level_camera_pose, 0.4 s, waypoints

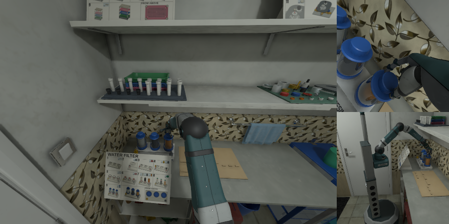R 1 649 727, 0 100 0, -17 0 98, 16, tips -5 25 124, 36 68 126, 6 45 69. Base. Camera 847, 0 50 86, 100 0 0
R500662432500600500483500598016t500500500i500500500m500500500 B500500500

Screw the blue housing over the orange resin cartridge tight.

R500662432500600500482500598012t518502499i485497498m500500499
